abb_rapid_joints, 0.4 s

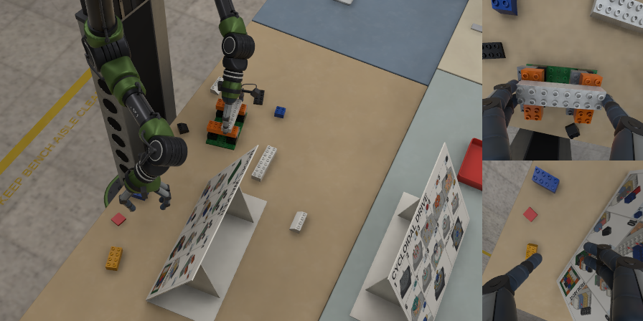R joints 24 -17 105 -38 -101 -74, 278 -383 163, 0 0 -100, 68 74 0, 63, tips 0 -40 145, 12 40 146, -12 40 146. L joints -36 -29 99 34 -40 125, 234 61 84, 1 0 -100, 34 -94 1, 122, tips 0 67 146, 12 -71 146, -12 -72 146. Torso joints 822. Base. Camera 941 -926 1536, -32 48 -82, 81 58 2
T_ROB_R: MoveAbsJ [23.8,-16.7,105.0,-38.4,-100.7,-74.4], vmax, fine, tool0;
T_ROB_R: g_MoveTo 62.7;
T_ROB_R: Set_thumb [0.0,-40.2,145.0];
T_ROB_R: Set_index [11.5,39.7,146.4];
T_ROB_R: Set_middle [-11.5,39.6,146.2];
T_ROB_L: MoveAbsJ [-35.8,-29.4,99.4,34.2,-39.8,124.7], vmax, fine, tool0;
T_ROB_L: g_MoveTo 121.7;
T_ROB_L: Set_thumb [0.0,67.3,145.9];
T_ROB_L: Set_index [11.5,-71.5,145.7];
T_ROB_L: Set_middle [-11.5,-71.6,145.7];
Set_torso [822.1];
Set_base [0.0,0.0,0.0];

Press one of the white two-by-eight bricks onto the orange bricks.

T_ROB_R: MoveAbsJ [33.3,-12.4,98.6,-33.2,-104.8,-59.3], vmax, fine, tool0;
T_ROB_R: g_MoveTo 62.8;
T_ROB_R: Set_thumb [0.0,-40.4,145.0];
T_ROB_R: Set_middle [-11.5,39.5,146.2];
T_ROB_L: MoveAbsJ [-35.9,-29.7,100.1,33.8,-40.3,125.2], vmax, fine, tool0;
T_ROB_L: g_MoveTo 125.4;
T_ROB_L: Set_thumb [0.0,70.1,145.8];
T_ROB_L: Set_index [11.5,-73.7,145.7];
T_ROB_L: Set_middle [-11.5,-73.8,145.7];
Set_base [-0.2,0.0,0.0];
